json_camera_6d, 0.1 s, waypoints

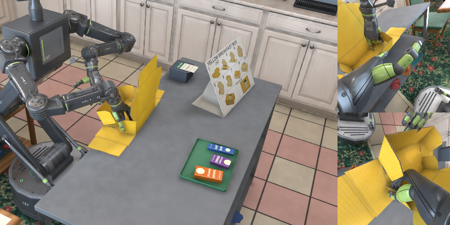R -208 72 1763, 30 94 17, 2 -18 98, 0, tips 17 39 125, 21 53 119, 6 48 108, -16 127 112, -30 108 100. L -394 -76 1921, -27 84 48, -62 -53 58, 91, tips 116 -43 47, 27 -145 95, 4 -153 102, -18 -145 97, -38 -123 85. Base. Camera 1946, 8 -81 -58
{"right": {"position": [-0.208, 0.072, 1.763], "rotation": [-0.955, 0.289, 0.073, 0.020, -0.182, 0.983], "gripper": 0.000, "thumb": [0.017, 0.039, 0.125], "index": [0.021, 0.053, 0.119], "middle": [0.006, 0.048, 0.108], "ring": [-0.016, 0.127, 0.112], "little": [-0.030, 0.108, 0.100]}, "left": {"position": [-0.394, -0.076, 1.921], "rotation": [-0.733, 0.139, -0.665, -0.623, -0.531, 0.575], "gripper": 0.091, "thumb": [0.116, -0.043, 0.047], "index": [0.027, -0.145, 0.095], "middle": [0.004, -0.153, 0.102], "ring": [-0.018, -0.145, 0.097], "little": [-0.038, -0.123, 0.085]}, "base": [0.000, 0.000, 0.000]}

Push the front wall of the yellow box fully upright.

{"right": {"position": [-0.211, 0.088, 1.768], "rotation": [-0.964, 0.265, 0.026, -0.003, -0.111, 0.994], "gripper": 0.000, "thumb": [0.009, 0.061, 0.116], "index": [0.021, 0.045, 0.115], "middle": [0.005, 0.043, 0.108], "ring": [-0.008, 0.129, 0.111], "little": [-0.030, 0.108, 0.100]}, "left": {"position": [-0.369, -0.074, 1.911], "rotation": [-0.730, 0.135, -0.670, -0.629, -0.514, 0.583], "gripper": 0.090, "thumb": [0.116, -0.043, 0.047], "index": [0.027, -0.145, 0.095], "middle": [0.004, -0.153, 0.103], "ring": [-0.018, -0.145, 0.096], "little": [-0.038, -0.124, 0.084]}, "base": [0.000, 0.000, 0.000]}
